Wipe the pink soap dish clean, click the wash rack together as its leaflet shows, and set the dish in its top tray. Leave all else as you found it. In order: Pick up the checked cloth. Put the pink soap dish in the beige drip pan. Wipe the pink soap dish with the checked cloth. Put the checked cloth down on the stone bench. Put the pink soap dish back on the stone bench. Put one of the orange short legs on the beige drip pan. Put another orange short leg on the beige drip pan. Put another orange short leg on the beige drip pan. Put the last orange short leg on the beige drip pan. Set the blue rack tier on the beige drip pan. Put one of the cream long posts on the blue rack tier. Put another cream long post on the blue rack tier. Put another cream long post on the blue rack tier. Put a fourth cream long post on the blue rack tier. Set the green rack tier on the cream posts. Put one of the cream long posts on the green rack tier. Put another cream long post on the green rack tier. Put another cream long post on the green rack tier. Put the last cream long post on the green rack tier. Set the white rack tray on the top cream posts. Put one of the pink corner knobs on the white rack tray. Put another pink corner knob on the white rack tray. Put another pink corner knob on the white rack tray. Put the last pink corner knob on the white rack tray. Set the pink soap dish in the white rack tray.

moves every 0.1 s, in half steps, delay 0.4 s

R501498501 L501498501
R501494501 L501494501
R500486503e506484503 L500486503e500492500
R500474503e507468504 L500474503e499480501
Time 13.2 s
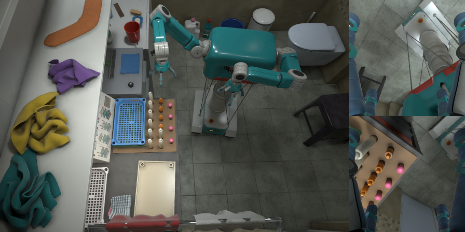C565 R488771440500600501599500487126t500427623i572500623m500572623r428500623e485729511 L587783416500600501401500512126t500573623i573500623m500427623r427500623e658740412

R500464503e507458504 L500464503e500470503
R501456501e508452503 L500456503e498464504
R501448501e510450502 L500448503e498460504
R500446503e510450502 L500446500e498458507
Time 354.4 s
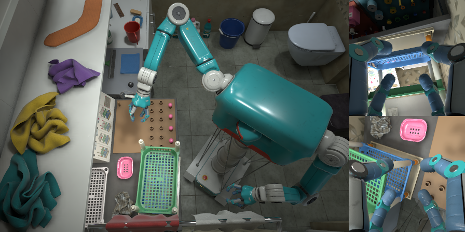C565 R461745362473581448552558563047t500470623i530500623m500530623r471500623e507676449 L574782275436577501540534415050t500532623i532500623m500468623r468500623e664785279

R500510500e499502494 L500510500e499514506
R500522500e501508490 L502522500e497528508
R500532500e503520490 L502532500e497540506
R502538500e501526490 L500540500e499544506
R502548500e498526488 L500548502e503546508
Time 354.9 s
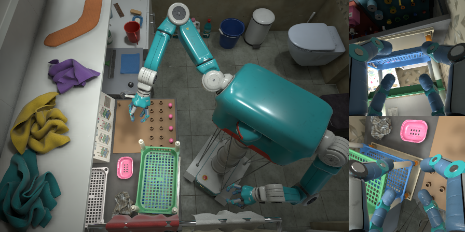C565 R461746362472581448552558563047t500470623i530500623m500530623r471500623e508676449 L574782274436577501540534415050t500532623i532500623m500468623r468500623e664785280

R500550500e496528487 L502548502e505544509
R500544500e499532492 L502544500e501544506
R500538500e503534494 L500538500e497544504
R502538502e503534494 L500538500e498544502
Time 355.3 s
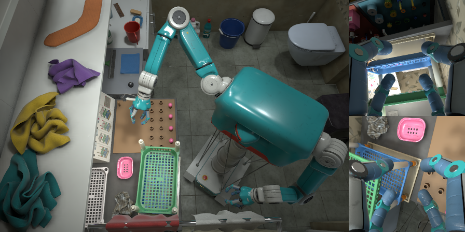C565 R461753362472581448552558563047t500470623i530500623m500530623r471500623e508680447 L574789274436577501540534415050t500532623i532500623m500468623r468500623e664792281

R502540502500500498500e501534494 L500540500e498544502
R500540500e501534492 L500540500e500544502
R500540500e501534492 L500540502e500544502
R502542500e501534494 L500542502e499544504
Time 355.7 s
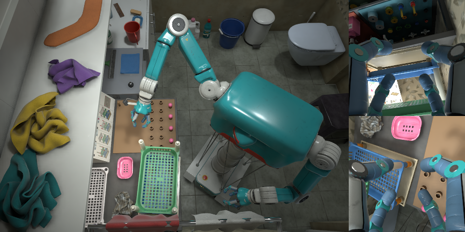C565 R461764362472581448552558563047t500470623i530500623m500530623r471500623e508686445 L574800275436577501540534415050t500532623i532500623m500468623r468500623e664802282

R502540500e501534494 L500540500e499542504
R500538500e501532494 L502538500e498542502
R500536500e503534494 L502536500e498542500
R500538502e503534492 L500538500e498542502
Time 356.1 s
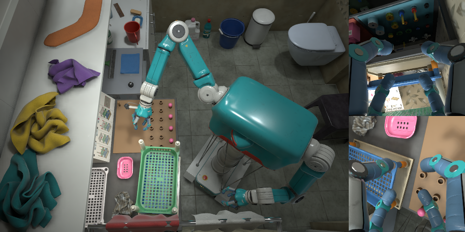C565 R461773362473581448552558563047t500470623i530500623m500530623r471500623e508694443 L574809274436577501540534415050t500532623i532500623m500468623r468500623e664812283

R502538502e503532492 L500538502e498544502
R500540500e501532492 L500540502e499544504
R500540500e501532492 L500540500e500544502
R500538500e503532492 L500538500e498542502
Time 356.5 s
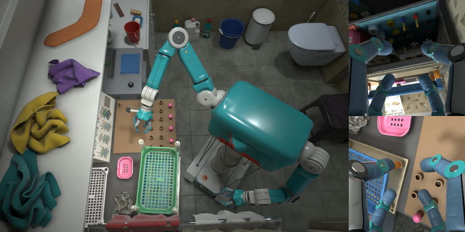C565 R461782361473581448552558563047t500470623i530500623m500530623r471500623e508701442 L574818274436577501540534415050t500532623i532500623m500468623r468500623e664821283

R502534500e505532493 L502532500e496542501
R502528500e509532495 L502526500e490542499
R502516502e509522495 L500516500e490532497
R502506500e505506495 L500508500e494516501
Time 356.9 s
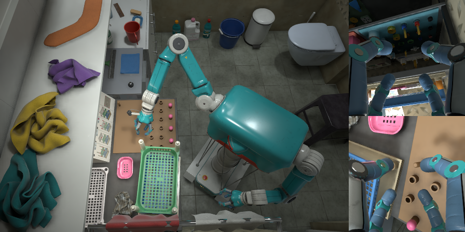C565 R461791362473581448552558563047t500470623i530500623m500530623r471500623e509708440 L574828275436577501540534415050t500532623i532500623m500468623r468500623e664831284

Re501498496
hold
R500500502
hold
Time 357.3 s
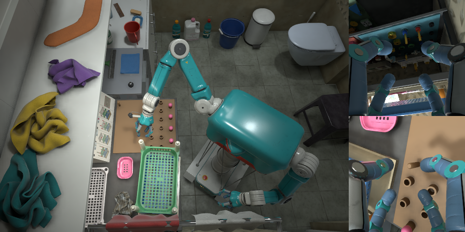C565 R461798362473581448552558563047t500470623i530500623m500530623r471500623e510715439 L574834274436577501540534415050t500532623i532500623m500468623r468500623e662839283

R498498500
R484500484
R465500465
R445500446
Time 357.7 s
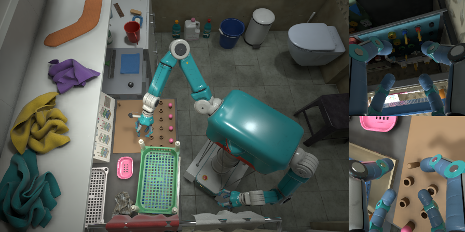C565 R461798362473581448552558563047t500470623i530500623m500530623r471500623e511714439 L574834274436577501540534415050t500532623i532500623m500468623r468500623e661840284

R433500434
R429500431498500502500
R427500429
R430502425
